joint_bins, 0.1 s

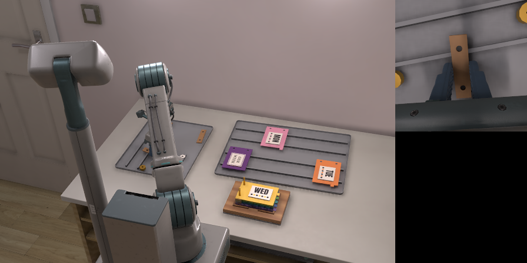R joints -29 44 -5 101 34 32 95, 542 284 23, 3 28 -96, 99 -14 -1, 22. Torso joints 499. Base. Camera -898 -452 1285, 75 28 -59, 31 -95 -6

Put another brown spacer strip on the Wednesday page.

126 124 126 128 126 132 130 43 128 128 128 128
